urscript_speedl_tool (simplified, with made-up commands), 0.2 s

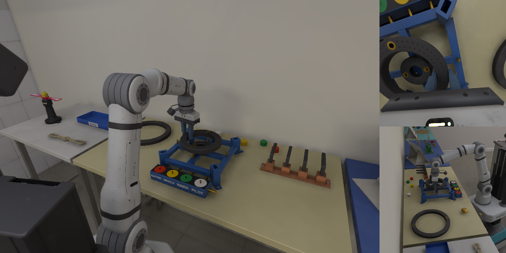R -27 462 863, 0 100 -1, -77 0 64, 26. Base. Camera 560, -2 43 90, 100 4 0

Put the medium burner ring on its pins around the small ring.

speedl(in_tool([0.002, 0.000, 0.025, 0.03, 0.00, 0.00]), a=5)
rq_move(225)
set_base([0.000, 0.000, 0.00])
